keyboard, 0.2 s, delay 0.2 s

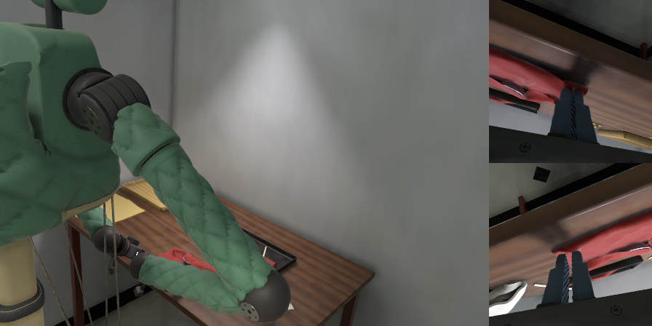R -138 923 1204, 49 68 54, -67 -10 73, 6. L -293 923 1345, 48 68 55, -80 10 59, 2. Base. Camera 957, 3 35 94, 100 -9 0

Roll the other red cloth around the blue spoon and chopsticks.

R> a1 f1 s2 z9 L> a2 f1 s2
